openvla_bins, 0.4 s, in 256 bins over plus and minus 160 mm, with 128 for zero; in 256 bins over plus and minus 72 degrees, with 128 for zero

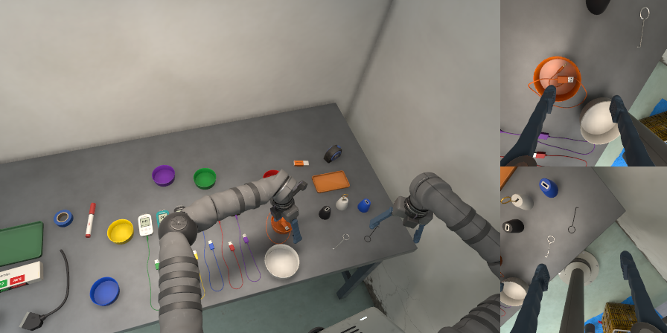R 460 204 1136, -4 56 83, 94 29 -16, 124. L 131 215 1253, 16 63 76, 55 58 -60, 96. Camera 1227, 4 -56 -83

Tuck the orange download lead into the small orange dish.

128 128 128 128 128 128 255 129 142 125 133 91 101 197
